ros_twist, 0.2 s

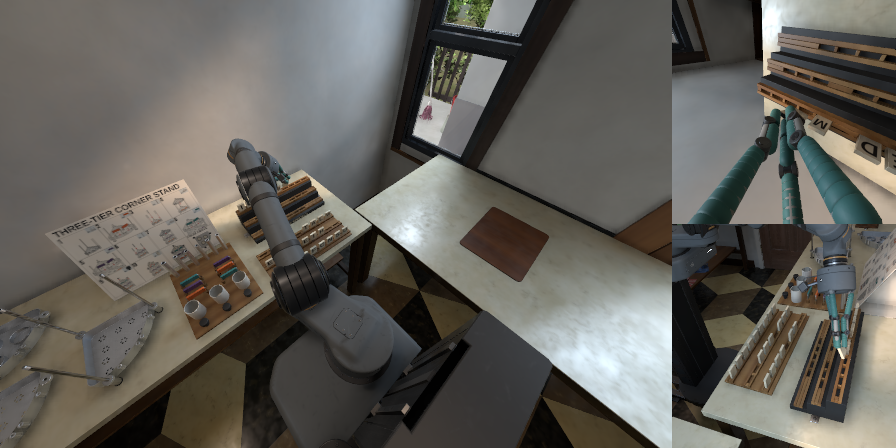R 779 -249 171, 21 -58 -79, -72 45 -52, 10. Base. Camera -1 118 825, 49 -42 -76, -65 -76 0

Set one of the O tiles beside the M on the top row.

twist: {linear: {x: 0.011, y: 0.001, z: -0.033}, angular: {x: 0.00, y: 0.00, z: 0.00}}
gripper: {position: 0.008}
cmd_vel: {linear: {x: 0.000, y: 0.000}, angular: {z: 0.00}}
